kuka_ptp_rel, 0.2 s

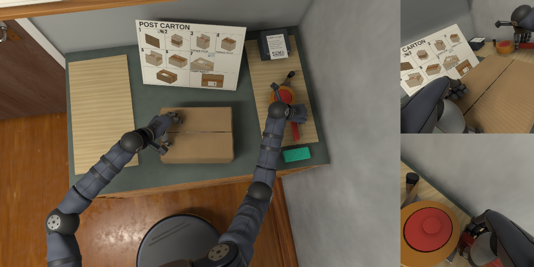R joints 24 41 28 67 -16 -89 62, 404 -753 848, 0 -6 -100, -26 -96 6, 16, tips 17 32 124, 21 63 124, 4 62 125, -12 62 121, -27 60 109. L joints 82 -9 -86 60 85 -45 22, 532 -269 958, -22 -27 -94, -63 77 -7, 76, tips 18 0 124, 21 -91 126, 4 -91 125, -12 -92 121, -28 -94 108. Torso joints 673. Base. Camera 263 -237 2034, 20 -11 -97, -45 -89 0

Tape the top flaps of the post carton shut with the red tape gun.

R: PTP_REL {A1 -2.81, A2 2.49, A3 -2.45, A4 1.90, A5 -0.45, A6 0.62, A7 -6.16}
R: GRIP(1.0)
L: PTP_REL {A1 -0.05, A2 0.02, A3 0.05, A4 -0.10, A5 0.10, A6 -0.01, A7 -0.18}
L: GRIP(72.9)
